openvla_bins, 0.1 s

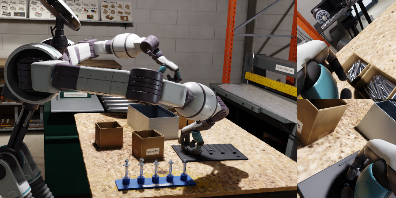R 187 241 1757, -2 98 19, -63 -16 76, 8, tips 24 38 133, 26 78 135, 9 54 93. L 114 -72 2185, -4 98 21, -100 -4 -1, 8, tips 24 -38 133, 26 -79 136, 9 -54 93. Base. Camera 615, 4 -98 -21

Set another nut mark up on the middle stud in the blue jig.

128 128 128 128 128 128 5 128 129 128 128 127 128 128 128 128 128 128 128 128 128 128 16 128 128 128 128 128 128 128 128 128 128 128 128
